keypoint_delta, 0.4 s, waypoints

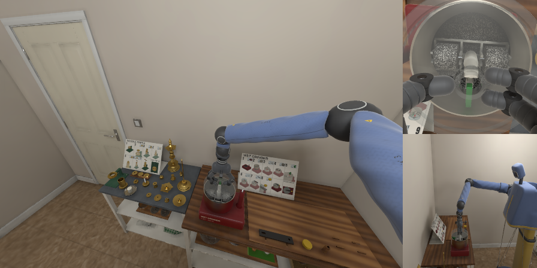R 115 691 578, 0 100 -1, -97 1 23, 32, tips 0 -29 158, 15 26 160, -15 25 160. Base. Camera 1760, 0 50 87, 100 0 0

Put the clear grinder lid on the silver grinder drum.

R499508499483501503511500497t500504498i500495497m500496499 B500500500
